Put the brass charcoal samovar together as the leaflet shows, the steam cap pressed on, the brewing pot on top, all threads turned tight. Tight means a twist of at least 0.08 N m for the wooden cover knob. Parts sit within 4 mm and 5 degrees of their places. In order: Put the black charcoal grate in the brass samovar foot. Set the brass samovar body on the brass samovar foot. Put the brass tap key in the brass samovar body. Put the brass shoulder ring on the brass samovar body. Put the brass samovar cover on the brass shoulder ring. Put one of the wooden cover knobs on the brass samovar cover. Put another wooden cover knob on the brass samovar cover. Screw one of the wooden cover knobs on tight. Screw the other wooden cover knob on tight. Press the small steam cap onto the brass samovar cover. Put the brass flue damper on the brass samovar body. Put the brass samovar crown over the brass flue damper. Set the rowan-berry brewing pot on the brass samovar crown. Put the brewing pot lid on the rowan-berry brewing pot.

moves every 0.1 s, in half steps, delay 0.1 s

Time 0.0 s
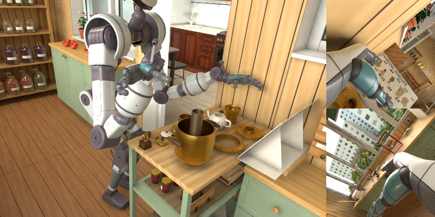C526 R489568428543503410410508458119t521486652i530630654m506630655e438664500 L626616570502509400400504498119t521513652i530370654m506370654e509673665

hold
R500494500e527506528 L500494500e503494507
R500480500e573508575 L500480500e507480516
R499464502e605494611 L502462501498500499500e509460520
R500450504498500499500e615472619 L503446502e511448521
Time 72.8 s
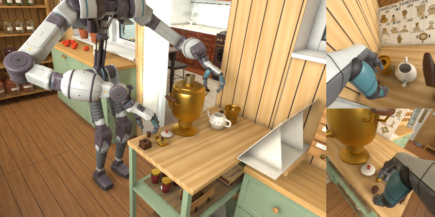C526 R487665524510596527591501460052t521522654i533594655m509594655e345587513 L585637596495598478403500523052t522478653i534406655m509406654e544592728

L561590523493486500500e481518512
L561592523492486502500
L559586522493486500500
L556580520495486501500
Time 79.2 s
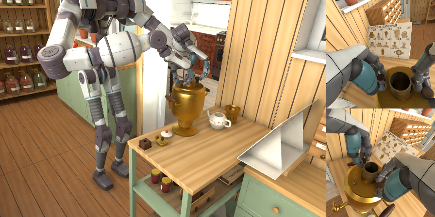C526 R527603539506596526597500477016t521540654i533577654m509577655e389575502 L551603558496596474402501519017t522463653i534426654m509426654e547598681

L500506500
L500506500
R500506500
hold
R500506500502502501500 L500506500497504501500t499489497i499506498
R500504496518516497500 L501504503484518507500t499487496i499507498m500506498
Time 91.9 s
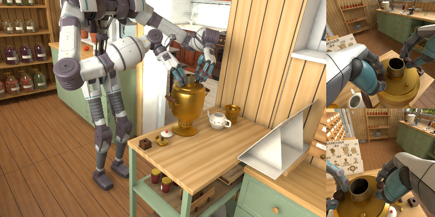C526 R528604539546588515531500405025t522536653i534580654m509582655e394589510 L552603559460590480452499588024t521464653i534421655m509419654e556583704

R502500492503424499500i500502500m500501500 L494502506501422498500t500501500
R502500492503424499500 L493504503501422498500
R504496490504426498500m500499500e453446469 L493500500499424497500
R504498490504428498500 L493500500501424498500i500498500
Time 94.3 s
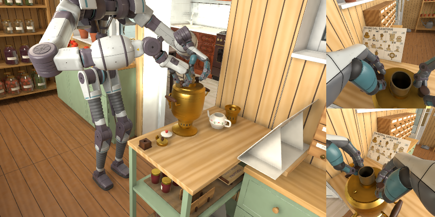C526 R528603538525587544586501448016t522540653i533576654m509577654e380574501 L551603559485591460406499535015t522460652i534426654m509423654e551593698

R497502505497556501500t502524492i499489497e511528513 L507500500499560502500i498513496
R497502505499556502500t502523492m499487495 L507500500499560502500t502475491
R499502506500556500500t502521493i499490497m499488495 L507500500499560502500t501477492i497511496m500512495
R499502506500554500500t502520494i498491497m499489496 L505500499496560502500t501480493i498510496m500511496
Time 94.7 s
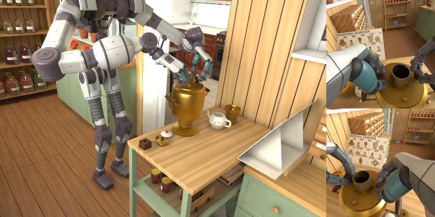C526 R528603539540587530559501419016t522540653i534576654m509577654e384580505 L551603559469590471429499571015t522460652i534427654m509423654e554585705

R499502506499554502500t502518494i498492497e557536521 L507500497498560503500t501481494i498509497
R499502506499556502500t501517495i499493498m500490497 L505500496499560502500t501482495m499510497
R499502506499556502500t501516495m500491497 L506500494499560502500t500483495i498508497
R500502507499554502500e576528533 L506500494499558502500m499509497
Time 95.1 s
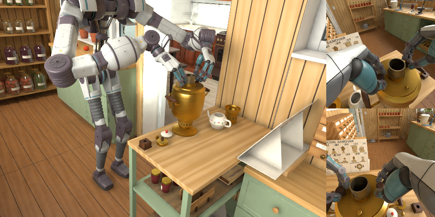C526 R527603539549586512523501403016t522539653i534576654m509576655e395588510 L552603559459590486465499594016t522461653i534426654m509423654e557581702

R501502505498548503500t501516495i499494498 L503502495499554502500t500484495
R501502505498540503500t501515496m499492497 L502502497499544502500t500485495i499507498m500508497
R501502503501524503500t501514496i499495498 L501500498499526502500
R501502503501510503500 L501500498500510500500
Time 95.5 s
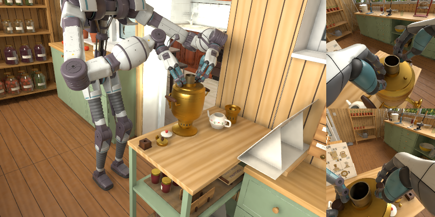C526 R528603539550587498496500400016t522539653i534576654m509576655e407592515 L552603559456590498495500600016t522461653i534426654m508423654e558580694

Lt500484495i498508497
Rt500513496m500493497 Lt499487496i498507498m500507497
R500502500500500500500t500511497i499496499m500494498 Lt499489497i499505498m500506498
Rt500514496i499495499m500493497
Rt501517495i498493498m500491496
Rt501519494i498492497 L501500503
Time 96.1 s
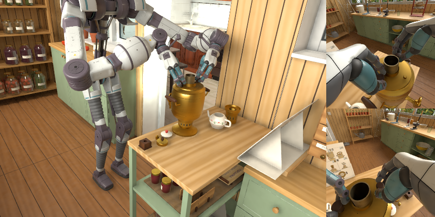C526 R528603539549587498495500400016t522539653i533576654m509576654e408592516 L552603559456590498496500600016t522461653i534426654m509423654e558580694

Lt499488496
Ri499493498 Li499506498m500507497
Ri499492498m499491496 Lt499485496i498507498m500508497
Rt501520493m499490496 Lt500482494i498509497m500510496
R500500500500502500500t500510497i499496498m500495498 L500498500502502501500t500491498i499504499m500505499
R500500500500504500500t500499500i499500500m501500500 L500498500502504501500t500501500i501500500m499500500
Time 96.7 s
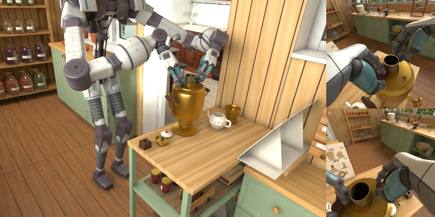C526 R528603540549587498495500400016t522539653i534576654m509576654e408593516 L552603559456590498496500600016t522460652i534426654m509423654e558580694

R500498500500506500500i500501500m500501500 L501498498500506500500i500499500m500499500
R500498500500506500500i500501500 L501498498500506500500t500501500
R501500498500494500500t500500499i500501500m500501500 L502498501500492500500i500499500m500499500
R500500496500470500500t500499500i500501500m500501500e457480474 L500498504500468500500t500501500i500499500m500499500
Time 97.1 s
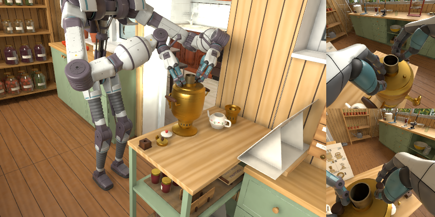C526 R528603540549587496491500400020t522537653i534578654m509578655e409593516 L552603559456590500499499600020t522463653i534424655m509421654e558580693

R499500495500450500500t500497500i500504500m500504500 L498500508500444500500t500503500i500496500m500497500
R497498493500436500500t500497500i500502500e409460456 L493500507500432500500e487514560
R498500492501428498500 L493500507500424500500t500501500e475538545
R502498489501426498500i500501500m500502500 L494502506498420499500e472546527
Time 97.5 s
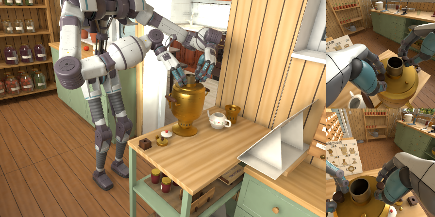C526 R528604539546588514528500404026t522534653i533580654m509581655e393585508 L552603559459590484460498592026t522466653i534421655m509419654e556583704

R502500489503424499500m500501500 L493504503500418500500i500498500e474544505
R504498490504424498500t499500500 L493500503501418498500
R505496491502424497500 L492500502501418498500t500501500
R504500493504426498500 L490504501501420498500
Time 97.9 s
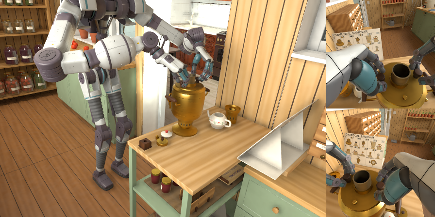C526 R528604539532588536573501432028t522534653i533581654m509582655e381575502 L552603560475590464416498554026t522465653i534419655m509418654e550592702

R505496491504430498500i500501501e500444477 L491500499501424498500i499499500m500499500e484534422
R507496493504438498500e516454482 L492500498502432497500e489520418
R507496493502452497500e521476492 L495500497502446497500e488516427
R504500498501474498500 L497502498503472499500
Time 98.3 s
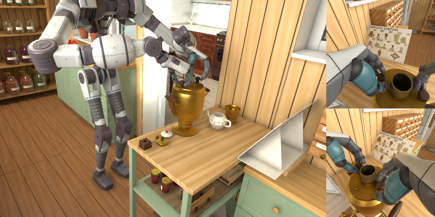C526 R528603538512587548596501473028t521534653i534582655m509582655e384567499 L551603559497590456400499506028t522466653i533418655m509418654e547599688

L497500501503490499500
L499500502
hold
hold
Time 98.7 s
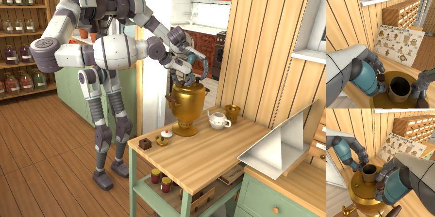C526 R528603538509587549598501480028t521534653i533582655m509582655e384566499 L551603559501590456400499497028t522466653i533418655m509417654e546599685

hold
L499502497
hold
L500502500
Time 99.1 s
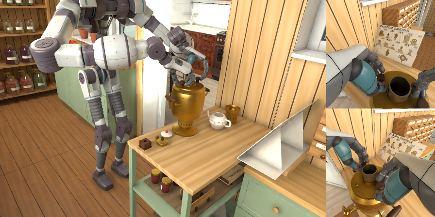C526 R528603538509587549598501480028t521534653i533582655m509582655e384567499 L551603559501590457400499497028t522466653i533418655m509417654e546599685

hold
hold
R502500501500496500500i500497500m500499500 L500500500500498500500i500501500m500501500
R502500501500494500500t500504501i500493500m500495500 L502500501500496500500t500496500i500505500m500504500
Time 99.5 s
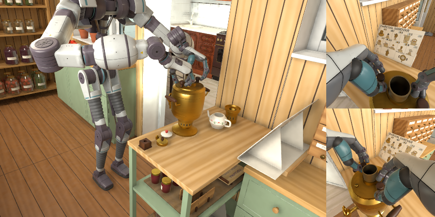C526 R528603538509587549598501480028t521534653i533582655m509582655e385567499 L551603559501590457400499497028t522466653i533418655m509417654e546599685

R503500499500494500500 L502500501500494500500m500505500
R501500498500498500500t500504500i500495499m500494500 Li500505500m500505500
R500500500502512501500t500501499m500499499 L501500498500514500500t500497500i500504500m500504500
R495500501500530500500t501509497i499494498m499496498 L503500499500532500500t500496499i500503499m500502499
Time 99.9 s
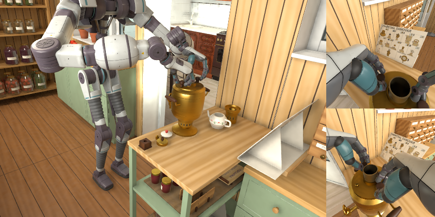C526 R528603538508587549598501483020t521536654i534576655m509577655e385567499 L551603559502590457400499495020t522463653i533423655m509422655e546599685

R493500503500544500500t502518495i499492498m499494497 L503500502500546500500t501482494i499508497m500508496
R494500506500550500500t503526492i498488496m499489496 L505500503500556500500t503470489i498514495m499513494e523466570
R494500506500554500500t504529490i498485495m499487495 L506500501500560500500i498514495m499513494
R497502505498556499500 L507498500499560502500t502470489i497515495m499514494
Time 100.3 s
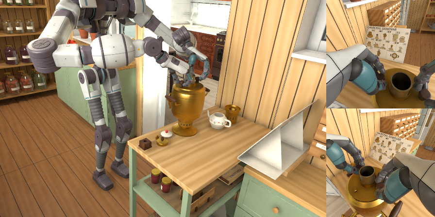C526 R528603539522587545588502453016t521540653i534575655m509577654e380569499 L551603559487591460404499529016t522460652i534424654m508424654e551593698

R497502505498556499500t504524492i497486495m500488495e509530512 L507498500498560503500t502471489
R497500505500554500500t503522493i497488496m500490496 L507500500496560502500t502473490
R497502505499554502500t503520494m500491496 L505500499497560501500t502474490i498514495m500512495
R499502506499556502500t503518495i498490497m500492497 L507500497499560502500t501476492i499513496m500511496
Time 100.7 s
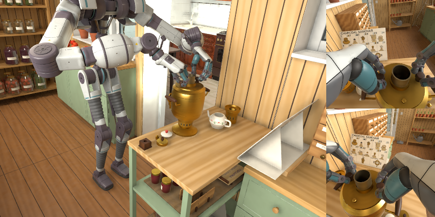C526 R528603539538587532563501422015t521540653i534575655m509576654e384576502 L551603559471590468425499566015t523460652i533424654m508424653e554586705

R499502506499556502500t503516495m500493497e557534521 L505500496499560502500t501478492i499512496m500510496
R500502507499554502500t503515496i498491497 L505500496499560502500t500479493i498511496
R500502507497554501500t502513496m500494498 L503500495499560502500t500481494i498510497m500509497
R500502507499554502500i499492497e577532531 L503500495498558503500t500482494
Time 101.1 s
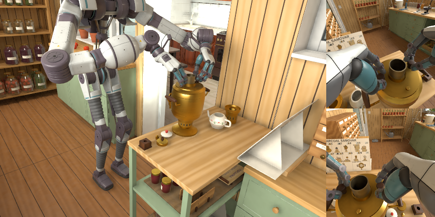C526 R527603539548587515528501404016t521539653i534575655m509576654e395583507 L552603559460590484459499591015t523460653i534425654m508424654e557581702

R501502505499550502500t502512496m500495498 L503500495499552502500m500508497
R501502505499540502500t502513497 L503500495499544502500t500482494i498509497
R501502505499524502500t503515496i498491497m500494497 L500500496499526502500t499483495
Rt503518495i498490497m500492497 L498500499
